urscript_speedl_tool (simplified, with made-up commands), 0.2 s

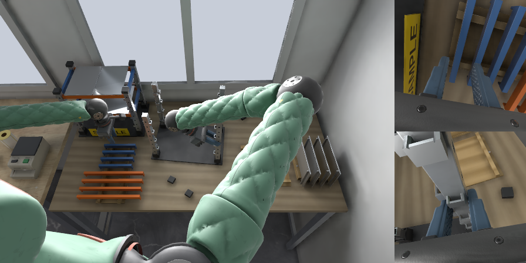R 58 933 631, 82 57 -10, -12 0 -99, 22. L -431 1002 704, 3 100 0, -1 0 -100, 32. Base. Camera 1107, -2 81 59, 100 3 0

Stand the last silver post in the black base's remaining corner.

right: speedl(in_tool([0.000, 0.000, 0.000, 0.00, 0.00, 0.00]), a=5)
right: rq_move(254)
left: speedl(in_tool([0.070, -0.005, 0.089, 0.02, 0.53, 0.05]), a=5)
left: rq_move(181)
set_base([0.000, 0.000, 0.00])
